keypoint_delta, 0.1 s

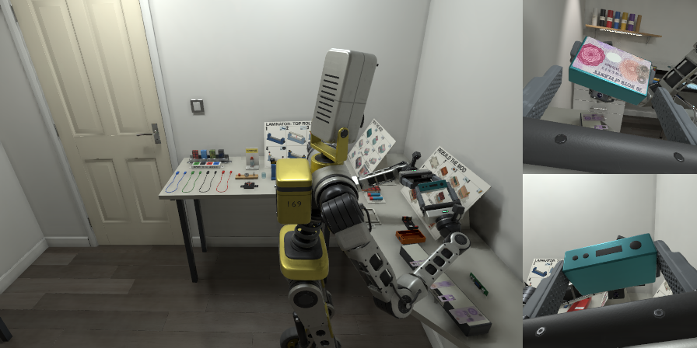R 581 559 941, 0 -45 89, 97 -22 -12, 89. L 589 574 1000, -6 -20 -98, -100 9 4, 98. Base. Camera 868, -2 45 89, 100 4 0

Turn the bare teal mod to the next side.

R496501485520540515484504504 L498486488507526496498528496 B500500500
